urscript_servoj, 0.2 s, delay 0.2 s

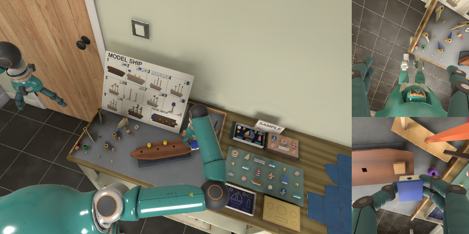R joints 142 123 -112 104 96 -97 90, 363 -556 926, -6 -7 -100, 14 -99 6, 30, tips 0 -24 145, 12 22 146, -12 23 146. L joints 140 48 -61 86 -63 115 -11, 438 45 1148, 0 0 -100, 0 -100 0, 126, tips 0 75 145, 12 -74 147, -12 -74 147. Torso joints 378. Base. Camera -85 -364 1839, 55 -11 -83, -7 -99 8
servoj([2.4766, 2.1480, -1.9471, 1.8180, 1.6716, -1.6937, 1.5733]) # right
rq_move(195) # right
set_thumb([0.000, -0.024, 0.145]) # right
set_index([0.012, 0.022, 0.146]) # right
set_middle([-0.012, 0.023, 0.146]) # right
servoj([2.4422, 0.8349, -1.0643, 1.4997, -1.0955, 2.0097, -0.1839]) # left
rq_move(0) # left
set_thumb([0.000, 0.075, 0.145]) # left
set_index([0.012, -0.074, 0.147]) # left
set_middle([-0.012, -0.074, 0.147]) # left
set_torso([0.378])
set_base([0.000, 0.000, 0.0000])

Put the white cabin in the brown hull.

servoj([2.4614, 2.0716, -1.9616, 1.8116, 1.6993, -1.6559, 1.6242]) # right
rq_move(224) # right
set_thumb([0.000, -0.009, 0.140]) # right
set_index([0.012, 0.010, 0.143]) # right
set_middle([-0.012, 0.012, 0.143]) # right
